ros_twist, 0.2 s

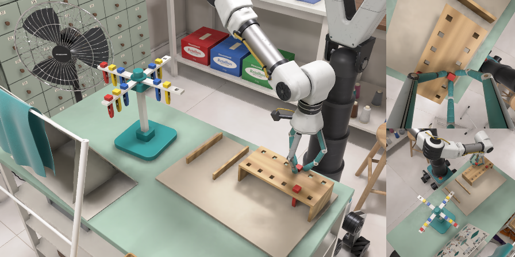R 435 141 88, 0 0 -100, -100 -9 0, 24, tips 0 -18 199, 17 10 199, -15 9 199. Base. Camera 1234 598 907, -52 -60 -61, -74 67 -2

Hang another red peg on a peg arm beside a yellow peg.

twist: {linear: {x: 0.000, y: 0.000, z: 0.000}, angular: {x: 0.00, y: 0.00, z: 0.00}}
gripper: {position: 0.016}
thumb: {thumb_x: 0.000, thumb_y: 0.016, thumb_z: 0.000}
index: {index_x: -0.006, index_y: -0.004, index_z: 0.000}
middle: {middle_x: 0.015, middle_y: -0.013, middle_z: 0.000}
cmd_vel: {linear: {x: 0.000, y: 0.000}, angular: {z: 0.00}}
